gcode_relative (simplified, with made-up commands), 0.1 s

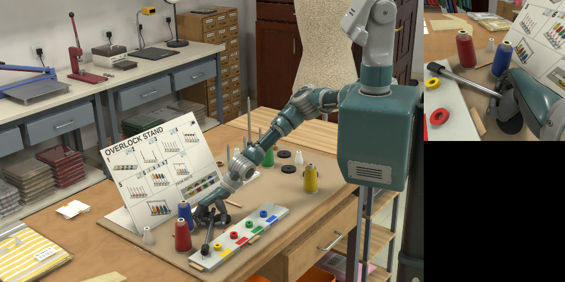R 533 23 13, -18 43 -88, 92 39 0, 14, tips 17 27 106, 17 68 108, 6 43 74, -10 40 66, -21 39 60. Base. Camera -172 1251 941, 44 -80 -40, -89 -46 -6

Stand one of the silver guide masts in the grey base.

G91 G1 X-0.1 Y-0.8 Z0.1 A-1.2 B-0.5 C0.0 S14.0
